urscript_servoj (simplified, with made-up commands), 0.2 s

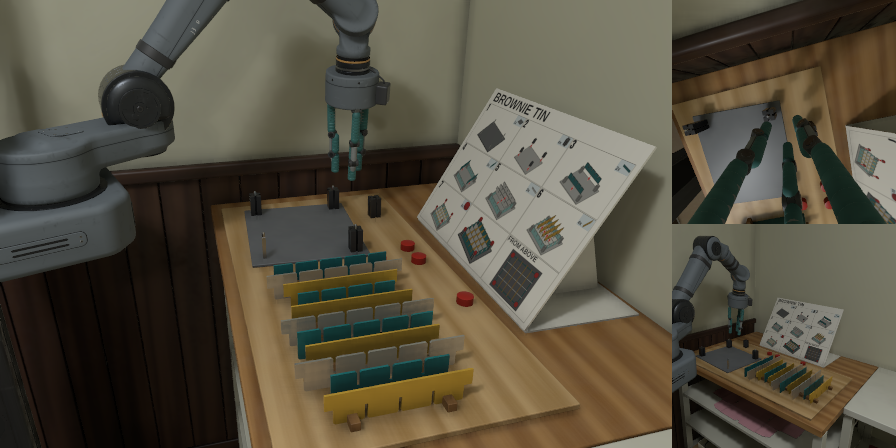R joints -18 27 31 96 -7 61 48, 604 27 110, 5 12 -99, 98 18 7, 39. Torso joints 727. Base. Camera -9 -873 470, 50 77 -41, 84 -54 0
servoj([-0.3126, 0.4653, 0.5379, 1.6676, -0.1245, 1.0729, 0.8444])
rq_move(176)
set_torso([0.727])
set_base([0.000, 0.000, 0.0000])

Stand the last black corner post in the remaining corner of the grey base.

servoj([-0.2562, 0.3949, 0.6510, 1.4632, -0.2897, 1.2047, 0.8766])
rq_move(169)
